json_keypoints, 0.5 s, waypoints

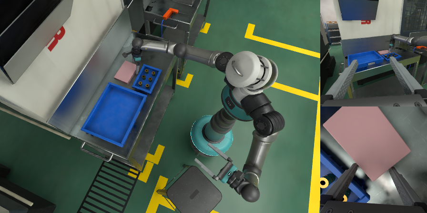R 439 -564 863, 21 -2 -98, -7 -100 0, 80. L 347 183 1138, 39 -92 -7, -92 -40 5, 80. Camera 564 253 1983, -14 -38 -91, -92 39 -2
{"right": {"points": [414.2, -562.2, 980.6, 442.2, -514.1, 863.1, 435.7, -613.9, 863.3]}, "left": {"points": [299.2, 292.8, 1146.3, 300.9, 162.9, 1140.5, 392.4, 202.8, 1135.5]}}

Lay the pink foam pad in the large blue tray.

{"right": {"points": [414.3, -562.2, 980.6, 441.3, -529.3, 863.1, 436.7, -598.9, 863.3]}}
